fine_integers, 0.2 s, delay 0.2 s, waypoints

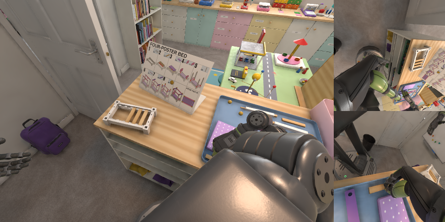R 128 -370 41, -1 0 -100, 28 96 0, 0, tips 15 42 124, 24 50 125, 6 50 125, -10 41 60, -21 41 55. L 489 202 242, -22 -96 -17, -17 -14 98, 96, tips 15 12 123, 21 -106 124, 4 -106 125, -13 -107 122, -28 -104 102. Base. Head -37 49. Camera 82 -47 620, 52 -39 -76, -61 -80 0
12776,-36977,4070,-4462,-31046,51,0,1489,4189,12391,2396,5038,12514,584,5028,12466,-1032,4119,6013,-2141,4067,5474,48945,20199,24203,17182,-3157,-677,9600,1504,1197,12309,2111,-10565,12424,397,-10619,12530,-1256,-10691,12154,-2815,-10438,10221,0,0,0,-6506,8631

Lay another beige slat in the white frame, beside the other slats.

12776,-36977,2670,-4462,-31055,49,0,1501,4515,12285,2267,4795,12450,574,4866,12379,-962,4088,5956,-2084,4072,5447,48990,20198,24197,17189,-3154,-683,9600,1501,1196,12309,2112,-10564,12424,397,-10617,12530,-1257,-10692,12154,-2815,-10437,10222,29,35,12,-6456,8626
